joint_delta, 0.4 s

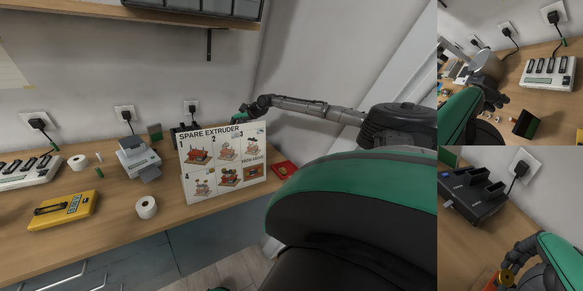R joints 35 95 -39 90 98 -45 3, 481 -538 98, -1 11 -99, 99 -12 -3, 19, tips 15 28 124, 24 62 125, 6 62 125, -10 42 56, -22 42 51. L joints 66 24 -29 91 19 -110 44, 605 221 229, 0 0 -100, -90 -43 0, 96, tips 15 12 123, 21 -106 124, 4 -106 125, -13 -107 122, -28 -104 102. Torso joints 268. Base. Head -42 33. Camera 110 -60 476, 57 -56 -60, -67 -74 7

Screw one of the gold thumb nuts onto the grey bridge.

R479522500553366521738485t500508498i500496499m500496498r500500501l500500500 L501499499500500500500500 B500500500 E501500
